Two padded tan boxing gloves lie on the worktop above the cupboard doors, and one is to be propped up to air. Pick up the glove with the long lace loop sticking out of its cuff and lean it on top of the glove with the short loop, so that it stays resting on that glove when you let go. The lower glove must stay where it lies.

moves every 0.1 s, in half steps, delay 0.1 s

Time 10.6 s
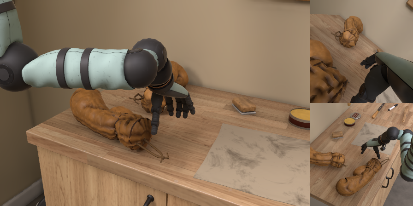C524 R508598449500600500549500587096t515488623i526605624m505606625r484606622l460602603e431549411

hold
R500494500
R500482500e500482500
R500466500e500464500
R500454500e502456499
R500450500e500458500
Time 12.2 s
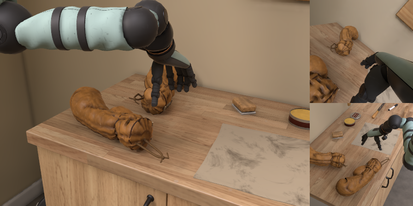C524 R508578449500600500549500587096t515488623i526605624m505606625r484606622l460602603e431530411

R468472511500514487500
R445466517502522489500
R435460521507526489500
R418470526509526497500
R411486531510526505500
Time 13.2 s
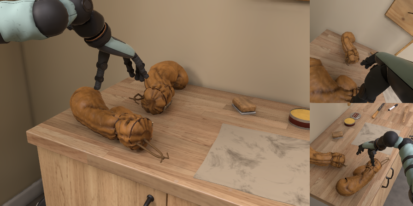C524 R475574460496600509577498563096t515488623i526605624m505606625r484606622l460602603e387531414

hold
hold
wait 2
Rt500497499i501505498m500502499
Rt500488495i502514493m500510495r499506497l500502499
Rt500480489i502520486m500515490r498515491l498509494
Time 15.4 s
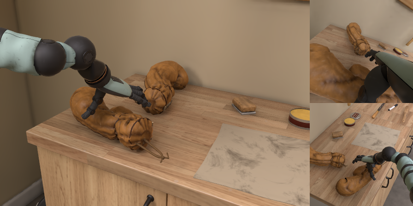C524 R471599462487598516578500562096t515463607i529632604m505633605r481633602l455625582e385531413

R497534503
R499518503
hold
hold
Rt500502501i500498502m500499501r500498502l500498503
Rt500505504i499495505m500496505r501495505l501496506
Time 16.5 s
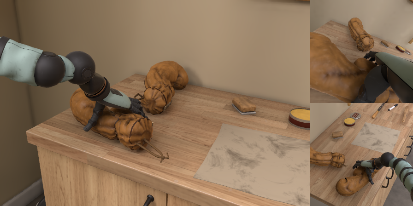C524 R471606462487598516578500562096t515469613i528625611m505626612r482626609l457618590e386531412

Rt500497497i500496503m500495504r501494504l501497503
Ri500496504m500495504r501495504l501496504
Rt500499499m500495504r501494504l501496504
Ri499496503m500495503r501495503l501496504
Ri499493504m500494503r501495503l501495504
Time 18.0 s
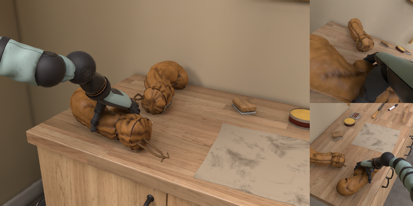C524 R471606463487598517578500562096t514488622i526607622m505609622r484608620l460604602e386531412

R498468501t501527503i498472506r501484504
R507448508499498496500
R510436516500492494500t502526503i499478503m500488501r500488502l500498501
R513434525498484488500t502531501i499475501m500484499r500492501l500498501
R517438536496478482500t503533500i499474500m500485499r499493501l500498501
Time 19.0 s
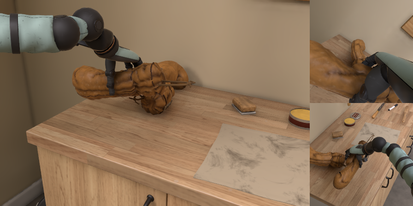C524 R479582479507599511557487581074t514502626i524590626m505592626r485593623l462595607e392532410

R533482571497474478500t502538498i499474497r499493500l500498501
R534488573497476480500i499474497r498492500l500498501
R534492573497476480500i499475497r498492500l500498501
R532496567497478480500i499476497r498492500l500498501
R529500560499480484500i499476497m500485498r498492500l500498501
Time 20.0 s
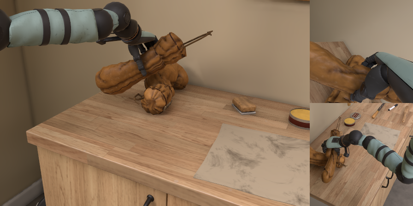C524 R494579509532594512521480596062t515509627i524585626m505588626r486588623l463589609e415532421

Ri500478497r498492500
R500500500i500477497m500486498r498491500l500499500
R499514503500502500500i500477497r498491500
R498528505i500478497r498491500
R495530504500502500500i500478497r498491499
R498524501i501478497r498492499
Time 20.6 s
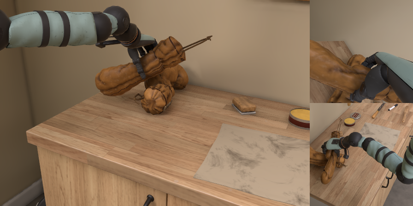C524 R493582509532594512522480596062t516509627i524585626m505587626r486587623l464586610e415532421

R498520501i501478497r498492499
R501516502i501478497r498491500l499501500
Rt499534496i501478497r498491500l499500500
R500500500i501478497r498491500l499500500
Ri501478497r497492500l499499500
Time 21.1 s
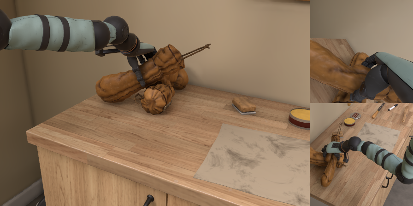C524 R493588510532594512522480595062t516509627i524585626m505587626r486587623l464586610e415532421

Ri501479497r497492500l499499500
R500500500t499525498i500484498m500490498r499494500l499499500
Rt499509500i501494500m500497500r499498500
Rt500501500i500501500m500501500r500501500l500501500
Rt500501500l500502499
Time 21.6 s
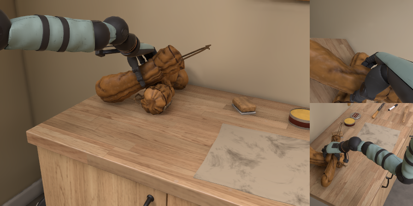C524 R493588510532594512522480595063t516507626i524585626m505587626r486587623l464585610e415532421

Rt499502501i500501500m500501500r500501500l499503499
Rt499502501m500501500r500501500
Rt499502501i500502500m500503500r500503500l499504499
Rt499496499i501508500m500508499r499509500l498510496
Rt499488496i502517498m500516499r499513499l497515493
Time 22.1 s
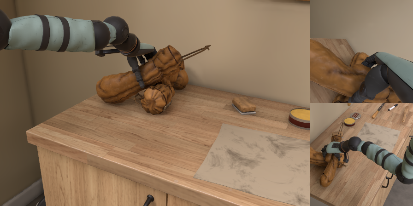C524 R493588510532594512522480595075t516500626i524589626m505591626r485591623l464587610e415532421

Rt499479492i502518497m500519498r498518497l496517492
Rt499474488i502514496m500514497r499514496l497515491
Rt500478489i501509495m500509495r499511495l497513492
Rt500488493i501511493m500508494r499509494l498511492
Rt500489493i501512492m500510493r499508494
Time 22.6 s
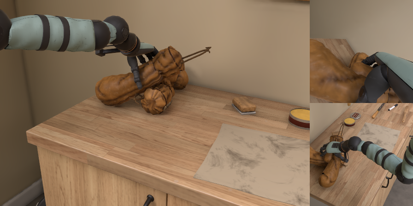C524 R493588510532594512523480595096t515477617i526609623m505612622r483612619l459606601e415532421

Rt500486490i502513490m500511492r499508494l498508493
Rt500483488m500511491r499508493l498509491
Rt500486486i501509491r499509493
Ri501506495r499507494
Rl499502497
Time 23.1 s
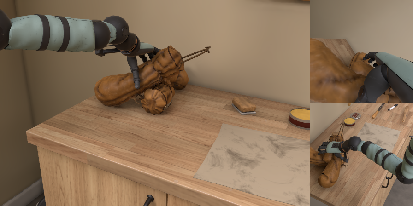C524 R493588510532594512523480595096t515462607i528624612m505628610r482625609l456620588e415532421

Ri500501499
R500498500t500496495
R496480499
R488460496
R481444494t499497497
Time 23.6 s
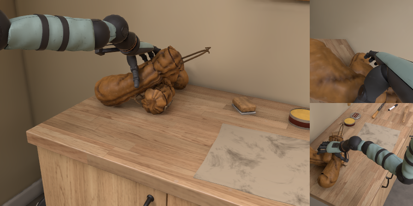C524 R493586509532594512523480595096t516464607i529628608m505629609r481629605l456620588e414532421

R478434491t499498499
R480424492t499499499
R481422494
R485430495
R490442497t500501501
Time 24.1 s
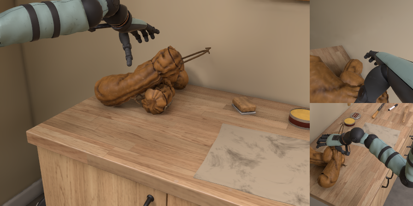C524 R487567507532594512523480595096t515462607i529628608m505629609r481629605l456620589e411533418

R496466499t500502501
R500488500
hold
hold
hold
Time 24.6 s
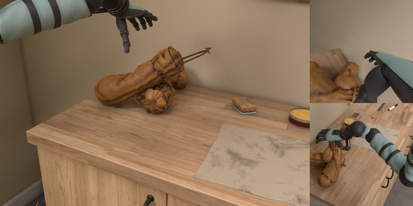C524 R486559507532594512523480595096t515465608i529628608m505629609r481629605l456620589e411533418

hold
hold
hold
hold
hold
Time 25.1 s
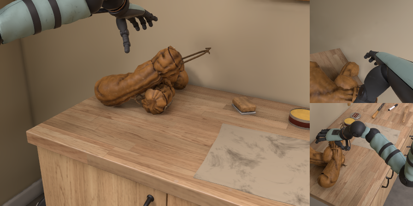C524 R486559507532594512523480595096t515465608i529628608m505629609r481629605l456620589e412533419

hold
hold
hold
hold
hold
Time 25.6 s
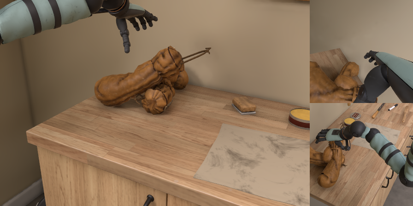C524 R486559507532594512523480595096t515465608i529628608m505629609r481629605l456620589e412533419

done
